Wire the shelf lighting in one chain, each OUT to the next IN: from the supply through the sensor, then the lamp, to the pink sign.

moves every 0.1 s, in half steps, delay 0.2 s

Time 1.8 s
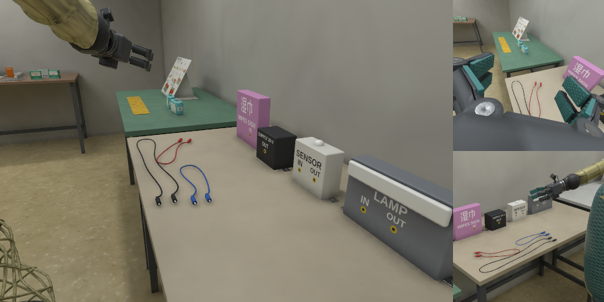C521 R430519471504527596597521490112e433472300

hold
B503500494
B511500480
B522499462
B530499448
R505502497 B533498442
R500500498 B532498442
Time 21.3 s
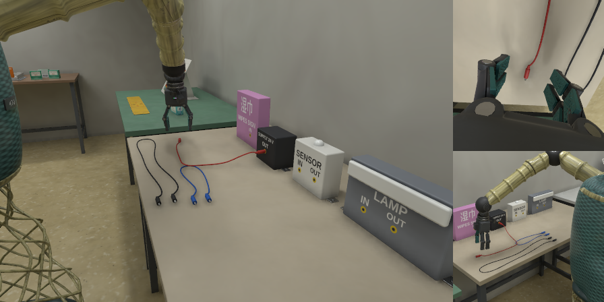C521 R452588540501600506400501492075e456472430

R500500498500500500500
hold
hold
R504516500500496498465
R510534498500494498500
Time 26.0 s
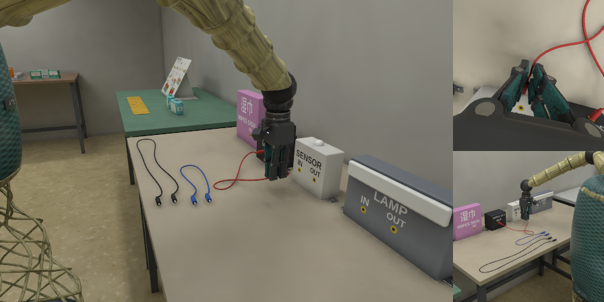C521 R534592441503600502461500592010e469478356

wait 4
R500498502
hold
hold
hold
R513500517500498500500
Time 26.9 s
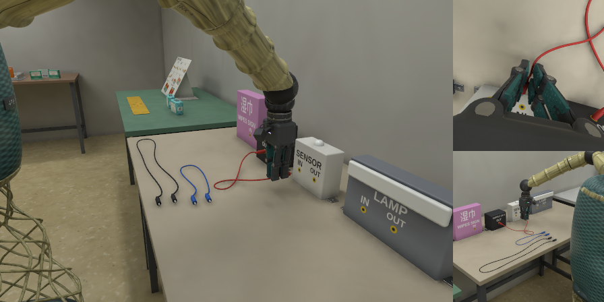C521 R535592441504600501461500592010e469478356

R527500531
R527500527500498498500
R521500515e505514512
R516498505
R516500505500500500500
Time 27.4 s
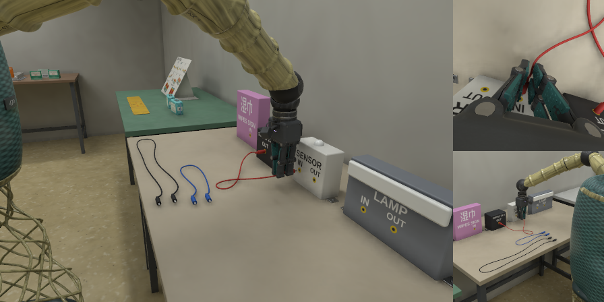C521 R539592446504600501460500592010e470480362

R518500509
R518500509
R520500509
R520500509
hold
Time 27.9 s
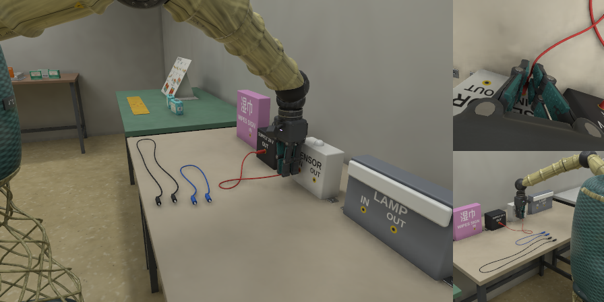C521 R543592447503600501460500592011e471483364

hold
R510500504
R504500502
R502500502
hold
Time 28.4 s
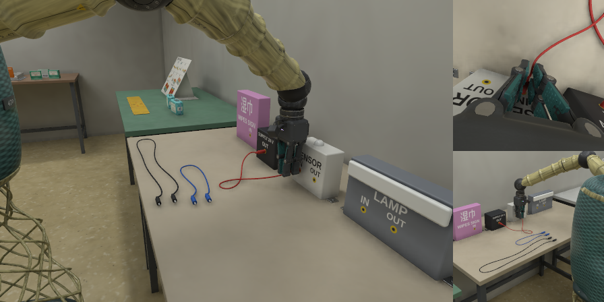C521 R543592447503600501461501592010e471483365

hold
R500500502
R496500502
hold
hold
R500498500500500500500
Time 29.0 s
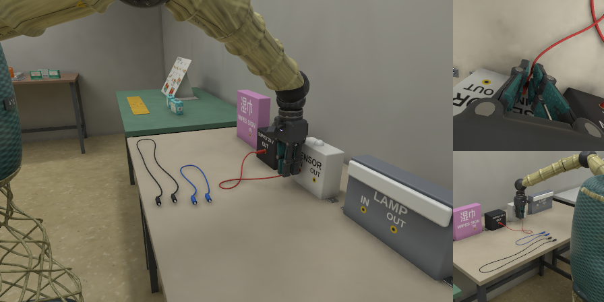C521 R543592447504600501460501592010e471482365

hold
hold
hold
R498498500500500500517
hold
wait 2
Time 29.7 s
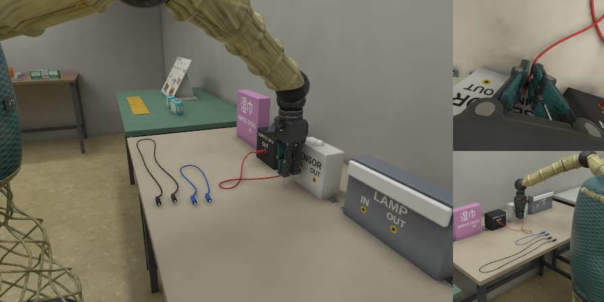C521 R543592447504600501460501592013e471482365

R492494500500500498500
R474474493502500494500
R459456486507504486500
R449448484511512472500e463418442
R445456485518522467500e456410448
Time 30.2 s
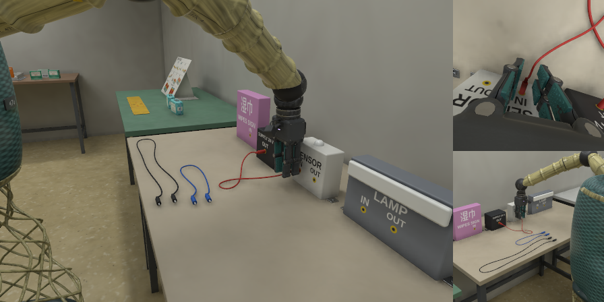C521 R541590447506600502461501592028e470479362

R450468490521530469500e456414464
R456476492521536475507e458412500
R456482492523538481500e459418516
R454482492525540487513e468446496
R448486490524546495500e479480469
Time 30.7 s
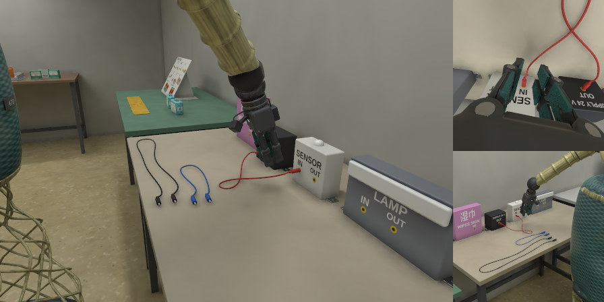C521 R528580443534593512481494598033e459456353

R447488486524550505515e486494461
R445494485524552511500e488496461
R440496489524552511514e492500464
R440502491524552511500
R442506489525552513505
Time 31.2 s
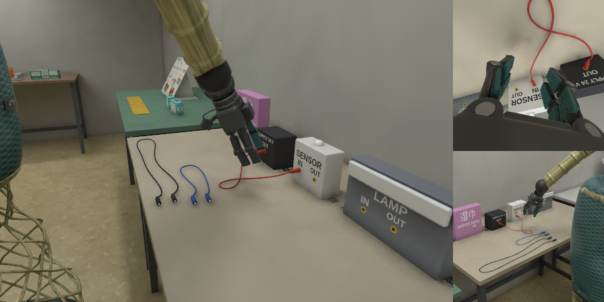C521 R514576439542589516523473593060e453448346

R446512490521552517500
R448514490515550523500
R452518494507548528500
R456522494500544534500e512516509
R458526492492538540500e517522513
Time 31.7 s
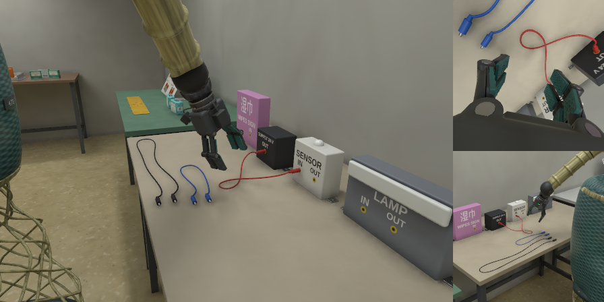C521 R499578436537592514567463565075e452450339

R460532490488530541500e523528521
R462538492486518533500e525530525
R466544494489506524500e523532523
R478534497493500514500e517524517
R492514500498500506500e508512508
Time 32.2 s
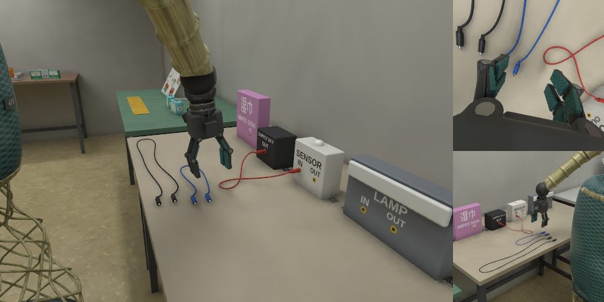C521 R488586434508600499591493540076e457456343

Re502504502
hold
R500500500500500500460
R504512498500512500460
R506528498500528500460
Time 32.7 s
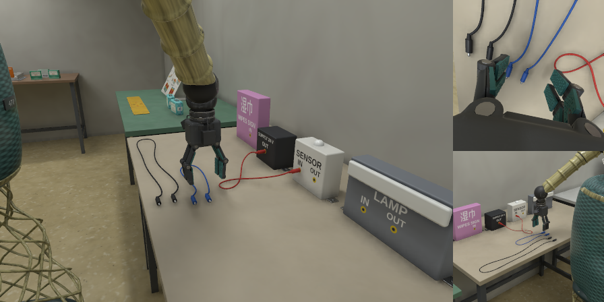C521 R485590434502600496592500540076e459459345

R506538498500538500473e511512521
R506542498500540500500e513518519
R504534498500528500500e511516517
R502526498e508510510
R496514500500486500500e504510500
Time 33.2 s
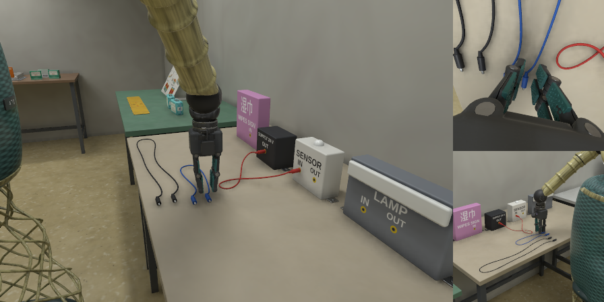C521 R486597433501600496598500520023e461461349

R490504500500464500500e502508492
R490502500500468500500e500504490
R496504500500484500490e502504498
R500504500500496500490
R500504500500500500490
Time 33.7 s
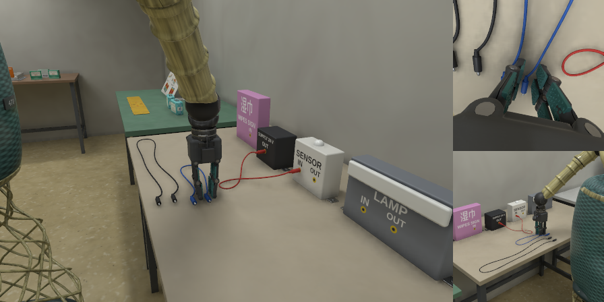C521 R485601433501600496596500528023e462464349

R500502500498500500487
hold
hold
R500502500
hold
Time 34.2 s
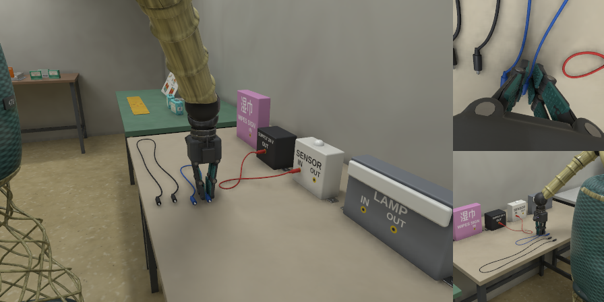C521 R485602433501600496595501530011e462464349

hold
R512480497504500492500
R524458495509496482500e477470471
R530454491511484472500e472464465
R530464491512470466500e473466469
R534472494508460466500e477472475
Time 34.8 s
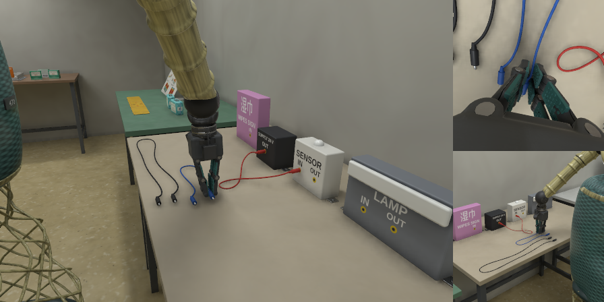C521 R488598432507600499595494531010e460460346

R532480493499452468500e483480481
R532484491493450472500
R537484490489448477500
R541488490483446483500
R543490488478446489500
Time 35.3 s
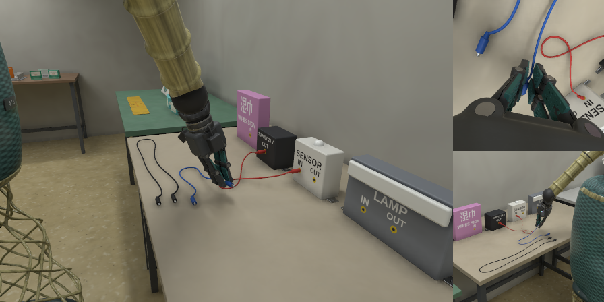C521 R496591430531594510574469559010e454454340

R545492490476448491500
R545494490476448491500
R547496490476448491500
R549496490476446491500e501488526
R549500490476446495500e505498522
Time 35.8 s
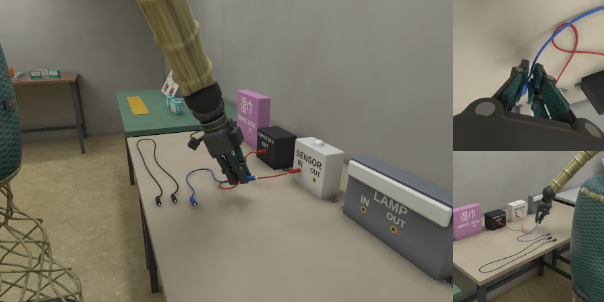C521 R508588427537592512527477593010e452448346

R548502492476450501500e509508516
R544504494478458507500e516530493
R540504496481464513500e523552469
R540506494485470519500e527562469
R556508497487478529500e537578484
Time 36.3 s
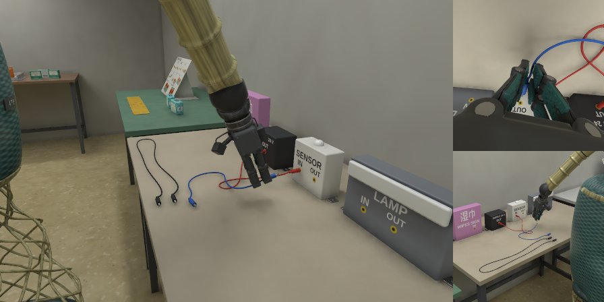C521 R521588425533594509481497598010e455449350

R568512501488486535500e546592506
R564516507493492530500e539580522
R552514508497496516500e529556527
R528504505498500504500
hold
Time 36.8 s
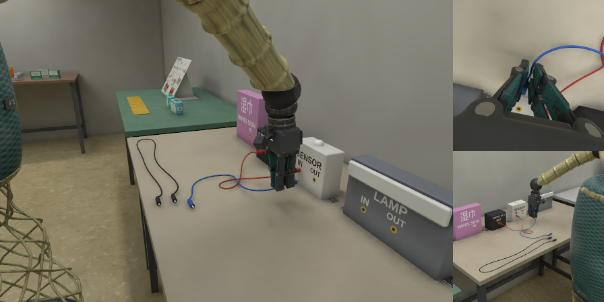C521 R535591424509600503464500593010e464470348

R500498500
hold
hold
hold
hold
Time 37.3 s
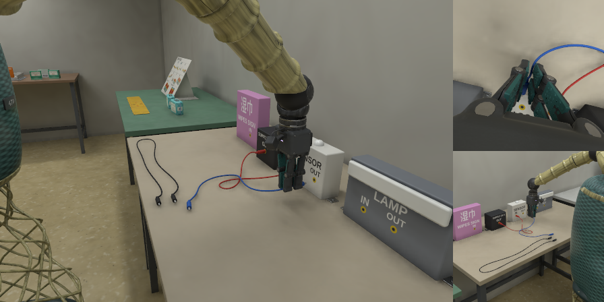C521 R540592425505600502464500593010e466473351

R515498517
R529500529
R529502527
R521502515500498500500
R518496507
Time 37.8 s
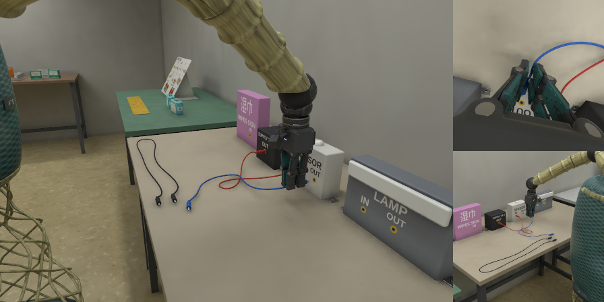C521 R543592428504600502464500593010e467474354

R516498505
R516500509
R516500509
R520500509e506514508
R522500509
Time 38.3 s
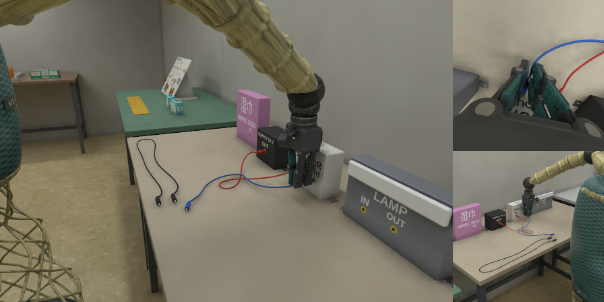C521 R548592431504600502463500593010e469477358

hold
hold
R508500502
R504500500
R502500500
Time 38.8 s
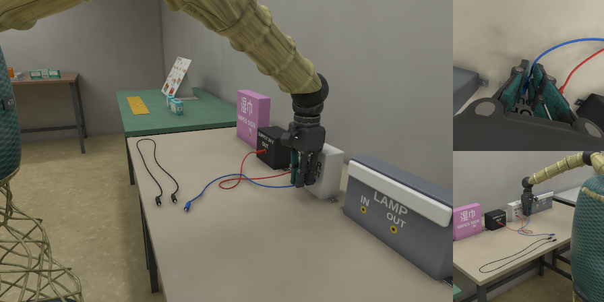C521 R549592431502600501463500593010e470479359

hold
hold
R500498502
R498498502
R498498500
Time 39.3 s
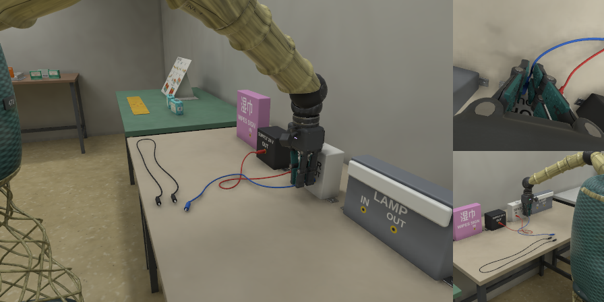C521 R549592431504600501463500593010e469479359

hold
hold
R498498500500500500517
hold
hold
hold
